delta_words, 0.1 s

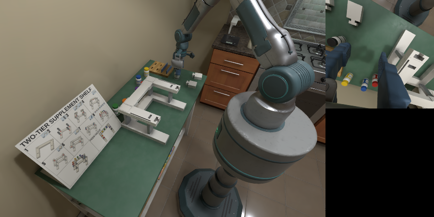R 129 656 958, -1 100 -1, -30 -1 -95, 68. Base. Camera 844, 3 72 69, 100 -4 0

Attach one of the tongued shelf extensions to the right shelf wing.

R right 39 down 20 away 40 ccw 1
